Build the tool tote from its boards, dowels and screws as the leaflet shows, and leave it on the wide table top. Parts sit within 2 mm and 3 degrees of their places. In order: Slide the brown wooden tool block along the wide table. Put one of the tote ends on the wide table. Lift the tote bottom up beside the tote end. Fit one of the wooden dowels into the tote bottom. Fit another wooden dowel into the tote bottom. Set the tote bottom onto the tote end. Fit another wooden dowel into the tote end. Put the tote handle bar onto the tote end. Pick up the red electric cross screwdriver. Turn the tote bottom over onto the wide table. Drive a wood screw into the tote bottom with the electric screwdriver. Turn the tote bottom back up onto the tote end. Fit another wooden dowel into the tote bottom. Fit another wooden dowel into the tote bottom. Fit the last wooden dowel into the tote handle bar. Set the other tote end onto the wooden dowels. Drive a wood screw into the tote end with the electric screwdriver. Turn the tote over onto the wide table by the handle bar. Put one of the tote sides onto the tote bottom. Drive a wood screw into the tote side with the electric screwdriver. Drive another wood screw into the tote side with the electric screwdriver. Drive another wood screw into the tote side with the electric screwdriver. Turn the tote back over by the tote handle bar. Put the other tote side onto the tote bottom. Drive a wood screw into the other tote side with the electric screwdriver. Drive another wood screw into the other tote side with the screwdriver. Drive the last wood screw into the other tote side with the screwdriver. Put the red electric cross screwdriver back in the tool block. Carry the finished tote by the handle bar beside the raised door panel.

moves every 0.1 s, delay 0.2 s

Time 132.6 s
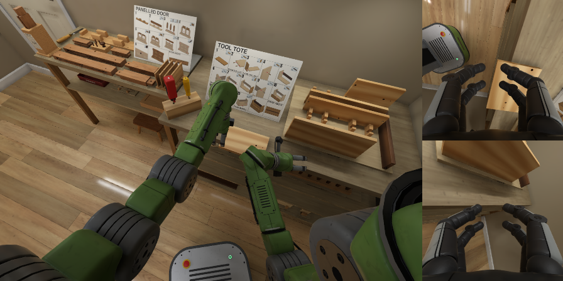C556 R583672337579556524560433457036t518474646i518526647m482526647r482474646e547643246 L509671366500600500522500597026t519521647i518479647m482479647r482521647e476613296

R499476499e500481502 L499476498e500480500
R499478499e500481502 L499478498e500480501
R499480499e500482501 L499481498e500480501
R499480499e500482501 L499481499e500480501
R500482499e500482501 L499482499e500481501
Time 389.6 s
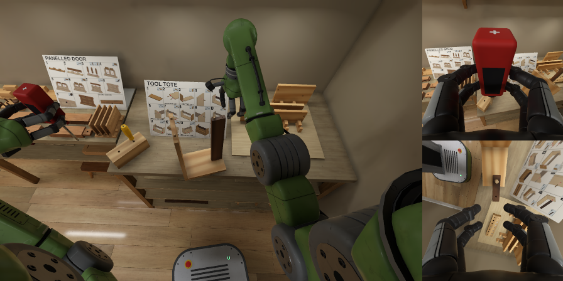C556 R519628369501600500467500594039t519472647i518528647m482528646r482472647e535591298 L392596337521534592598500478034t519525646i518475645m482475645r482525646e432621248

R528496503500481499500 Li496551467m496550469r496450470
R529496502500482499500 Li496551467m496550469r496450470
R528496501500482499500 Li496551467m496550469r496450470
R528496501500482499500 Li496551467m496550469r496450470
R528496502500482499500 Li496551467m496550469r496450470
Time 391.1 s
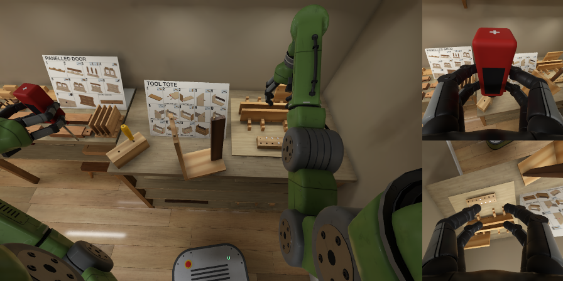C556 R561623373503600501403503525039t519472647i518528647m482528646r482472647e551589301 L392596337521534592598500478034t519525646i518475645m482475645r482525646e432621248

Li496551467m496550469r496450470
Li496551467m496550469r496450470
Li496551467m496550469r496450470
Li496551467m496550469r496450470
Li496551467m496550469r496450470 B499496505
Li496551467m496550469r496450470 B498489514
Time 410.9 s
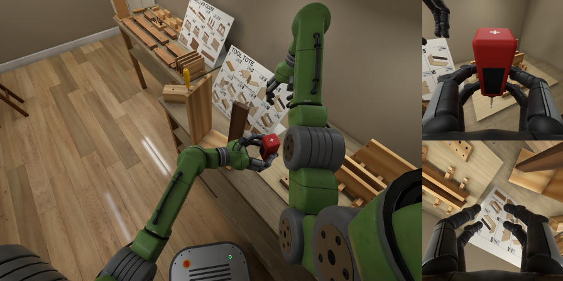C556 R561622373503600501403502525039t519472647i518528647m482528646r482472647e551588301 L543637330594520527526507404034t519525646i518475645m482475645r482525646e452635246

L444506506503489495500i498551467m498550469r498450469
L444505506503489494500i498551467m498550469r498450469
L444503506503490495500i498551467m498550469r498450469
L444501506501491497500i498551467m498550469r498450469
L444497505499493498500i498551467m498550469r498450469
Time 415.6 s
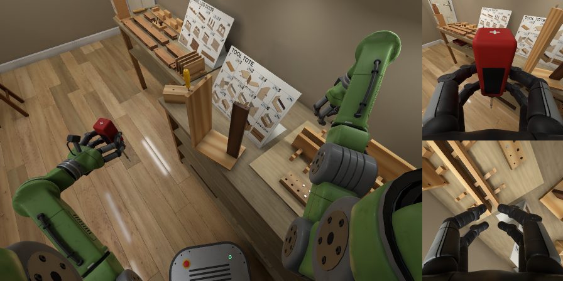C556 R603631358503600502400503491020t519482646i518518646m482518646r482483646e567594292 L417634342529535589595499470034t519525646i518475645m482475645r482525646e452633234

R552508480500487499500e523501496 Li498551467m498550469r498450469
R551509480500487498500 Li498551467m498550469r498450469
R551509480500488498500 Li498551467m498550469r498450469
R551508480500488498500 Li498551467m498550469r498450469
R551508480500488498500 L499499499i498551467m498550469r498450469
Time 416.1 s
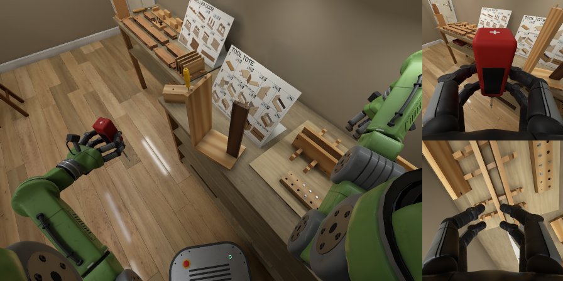C556 R631635348503600502405504468025t519480647i518521646m482521647r482479647e579594290 L417633342529535589595500470034t519525646i518475645m482475645r482525646e452633234

R548508481501489498500 Li498551467m498550469r498450469
R544507483501490498500 Li498551467m498550469r498450469
R538506485500491498500 Li498551467m498550469r498450469
R533504487500492499500 Li498551467m498550469r498450469
R527503489501493499500 Li498551467m498550469r498450469
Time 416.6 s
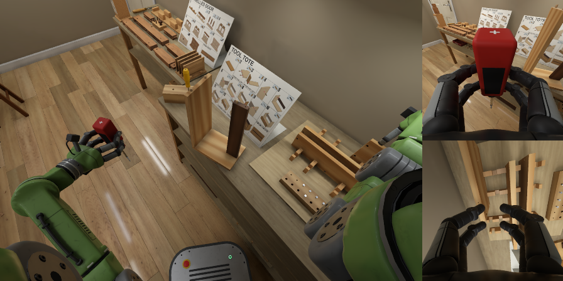C556 R656640338504600503414505450025t519479647i518521646m482521647r482479647e594596290 L417633342529535589595500470034t519525646i518475645m482475645r482525646e451633234

R523503491501494498500 Li498551467m498550469r498450469
R518502493501495498500 Li498551467m498550469r498450469
R512501494500497499500 Li498551467m498550469r498450469
R507500496500498499500 Li498551467m498550469r498450469
Li498551467m498550469r498450469
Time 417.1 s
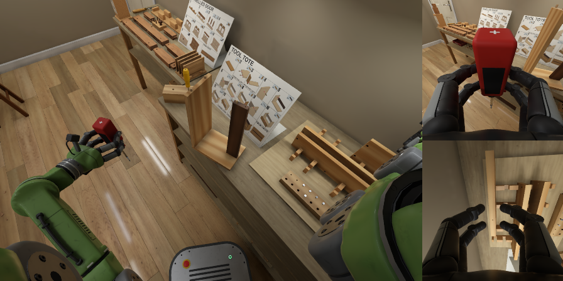C556 R669643333504600504420506440025t519480647i518521646m482521647r482479647e603595289 L417633342529535589595500470034t519525646i518475645m482475645r482525646e451633234

Li498551467m498550469r498450469
Li498551467m498550469r498450469
Li498551467m498550469r498450469
Li498551467m498550469r498450469
Li498551467m498550469r498450469
Li498551467m498550469r498450469
Li498551467m498550469r497450469
R498499499 Li498551467m498550469r497450469
Li498551467m498550469r497450469
Li498551467m498550469r497450469
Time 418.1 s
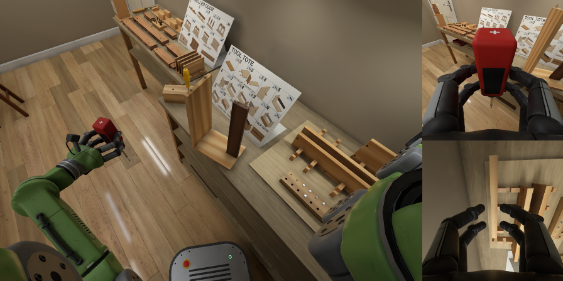C556 R671643333505600504421506439025t519480647i518521646m482521647r482479647e604594289 L417633342529535589595500470034t519525646i518475645m482475645r482525646e451633234

Li498551467m498550469r497450469
Li498551467m498550469r497450469
R499502498 Li498551467m498550469r497450469
R499518498500501500500 Li498551467m498550469r497450469
R499532498 Li498551467m497550469r497450469
R499533498 Li498551467m497550469r497450469
R499526499 Li498551467m497550469r497450469
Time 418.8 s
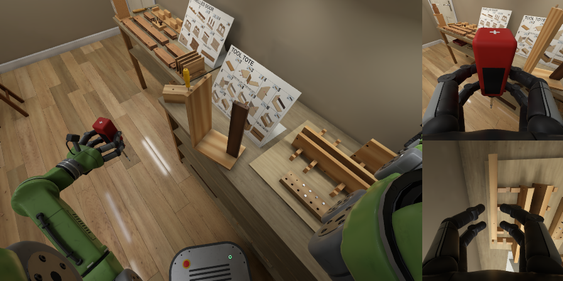C556 R671646333505600504421506440025t519479647i518521646m482521647r482479647e604596289 L417633342529535589595500470034t519525646i518475645m482475645r482525646e451633234

R499523499 Li498551467m497550469r497450469
R499519499 Li498551467m497550469r497450469
R499510498 Li498551467m497550469r497450469
Li498551467m497550469r497450469
R499499499 Li497551467m497550469r497450469
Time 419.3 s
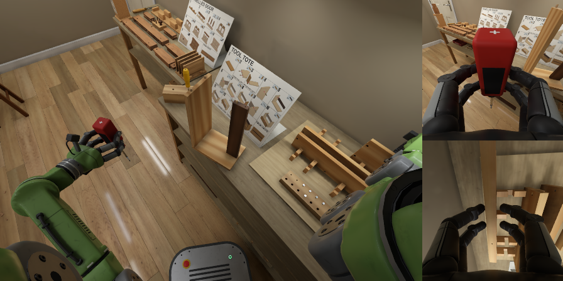C556 R670661333504600503420506440025t519480647i518521646m482521647r482479647e603603288 L417633342529535589595500470034t519525646i518475645m482475645r482525646e451633234

Li497551467m497550469r497450469
Rt500503500i500497500m500497500r500503500 Li497551467m497550469r497450469
Rt500505500i500495500m500495500r500505500 Li497551467m497550469r497450469
Rt500505500r500505500 Li497551467m497550469r497450469
Rt500505500i500495500m500495500r500505500 Li497551467m497550469r497450469
Rt500505500i500495500m500495500r500505500 Li497551467m497550469r497450469
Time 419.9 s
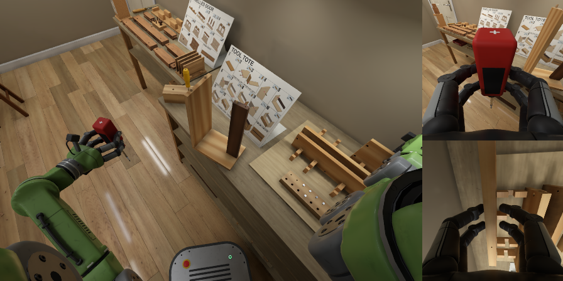C556 R670662333505600504420506440021t519482647i518519647m482519647r482481647e603603288 L417633342529535589595500470034t519525646i518475645m482475645r482525646e451633234

Rt500505500i500495500m500495500r500505500 Li497551467m497550469r497450469
Rt499500500i500500499m500499500r500502500 Li497551467m497550469r497450469
Rt500515493i500478490m500478490r500521490 Li497551467m497550469r497450469
Rt500529483i500461475m500461475r500539475 Li497551467m497550469r497450469
Rt500537474i500452462m500452461r500547461 Li497551467m497550469r497450469
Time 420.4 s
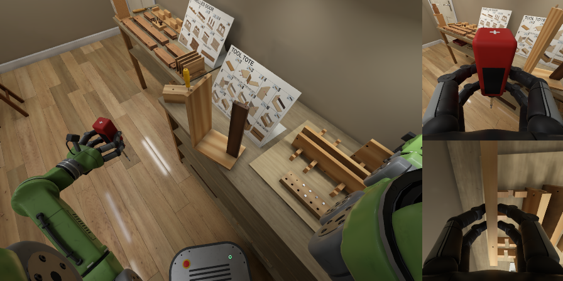C556 R670662333505600504420506440013t519486647i518515647m482515647r482486647e603603288 L417633342529535589595500470034t519525646i518475645m482475645r482525646e451633234

Rt500535476i500453463m500453463r500547463 Li497551467m497550469r497450469
Rr500546463 Li497551467m497550469r497450469
Li497551467m497550469r497450469
Li497551467m497550469r497450469
Li497551467m497550469r497450469
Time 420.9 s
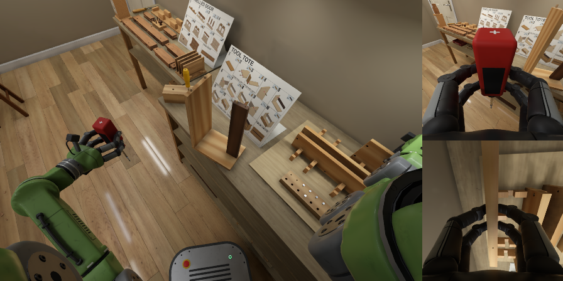C556 R670662333505600503420506440009t519489646i518513646m482513646r482488646e603604288 L417633342529535589595500470034t519525646i518475645m482475645r482525646e451633234

Li497551467m497550469r497450469
Li497551467m497550469r497450469
Li497551467m497550469r497450469
Li497551467m497550469r497450469
Li497551467m497550469r497450469
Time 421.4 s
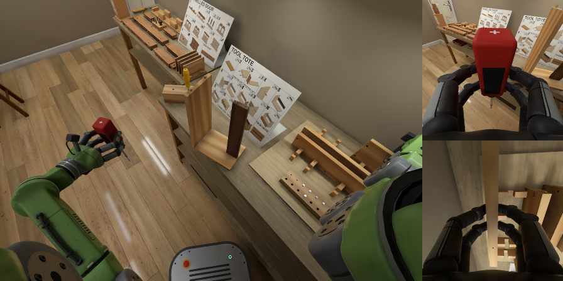C556 R670662333505600503420506440009t519489646i518513646m482513646r482488646e603603288 L416633342529535589595500470034t519525646i518475645m482475645r482525646e451633234

R500497499 Li497551467m497550469r497450469
Li497551467m497550469r497450469
R499497498 Li497551467m497550469r497450469
Lt501463482i497551467m497550469r497450469
Li497551467m497550469r497450469
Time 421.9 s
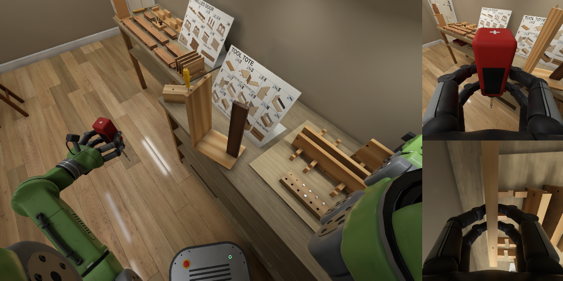C556 R670662333505600503420506440009t519489646i518513646m482513646r482488646e603603288 L417633342529535589595500470034t519525646i518475645m482475645r482525646e451633234

R499490499 Li497551467m497550469r497450469
R499477499 Li497551467m497549469r497450469
R496468500501500499500 Lt499463482i497551467m497549469r497450469
R491465501502499498500 Li497551467m497549469r497450469
R480465504503498495500 Li497551467m497549469r497450469
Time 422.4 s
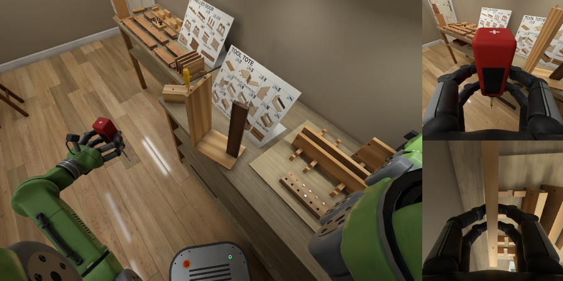C556 R670658332505600504420506440009t519489646i518513646m482513646r482488646e603602288 L416633342529535589595500470034t520525646i518475645m482475645r482525646e451633234

R468464508505497492500 Li497551467m497550469r497450469
R459464511506497491500 Li497551467m497550469r497450469
R457464511507497490500 Li497551467m497550469r497450469
R456467512508496490500 Li497551467m497550469r497450469
R455471512509496491500 Li497551467m497550469r497450469
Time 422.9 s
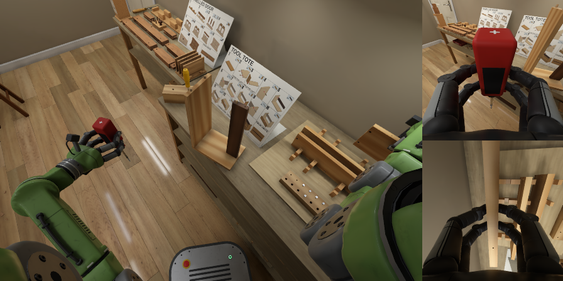C556 R659640336516598511424520438008t519489646i518513646m482513646r482488646e591605285 L416633342528535589595500470035t519525646i518475645m482475645r482525646e451633234

R454475513510496491500 Li497551467m497550469r497450469
R452480513511496491500 Li497551467m497550469r497450469
R450484514512495491500 Li497551467m497550469r497450469
R450489514513495491500 Li497551467m497550469r497450469
R450495514514495492500 Li497551467m497550469r497450469
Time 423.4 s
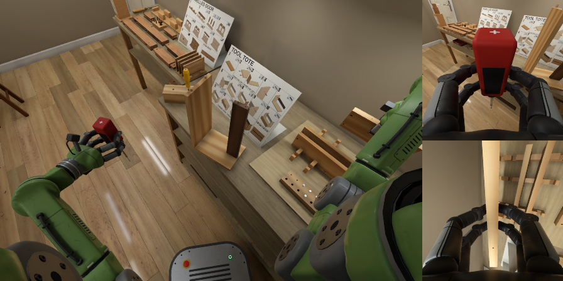C556 R636626344533590529434544439008t519489646i518513646m482513646r482488646e572613279 L417633342528535589595500470035t519525646i518475645m482475645r482525646e451633234

R449502513514495494500 Li497551467m497550469r497450469
R450506513515495494500 Li497551467m497550469r497450469
R452509514515494494500 Li497551467m497550469r497450469
R464507510512495496500 Li497551467m497550469r497450469
R484502503 Li497551467m497550469r497450469
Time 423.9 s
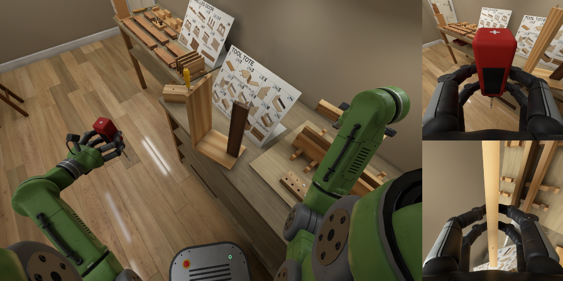C556 R610624353542574553447567448008t519489646i518513646m482513646r482488646e555626267 L417633342529535589595500470035t519525646i518475645m482475645r482525646e452633234

Li497551467m497550469r497450469
R501499499 Li497551467m497550469r497450469
Li497551467m497550469r497450469
R500496499e501502503 L500496499i497551467m497550469r497450469e501496499
R500490498e501498503 L500490498i497551467m497550469r497450469e501491499
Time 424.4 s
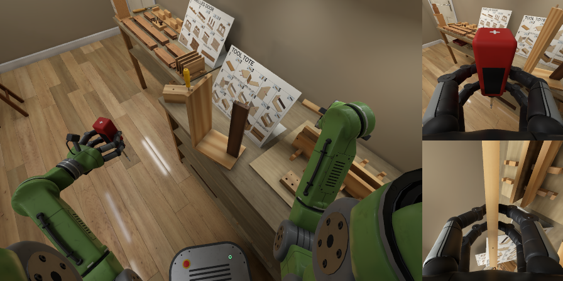C556 R601626356542566562452574453008t519489645i518513646m482513646r482488646e550630261 L417633342529535589595500470035t519525646i518475645m482475645r482525646e452633234

R500482498e501490504 L500483498i497551467m497550469r497450469e500488500
R500482498e500487502 L500482498i497551467m497550469r497450469e499488501
R500486499e500488500 L500486499i497551467m497550469r497450469e500489500
R499488499e499489499 L500488499i497551467m497550469r497450469e500489500
R499487499e499489500 L500487499i497551467m497550469r497450469e500488500
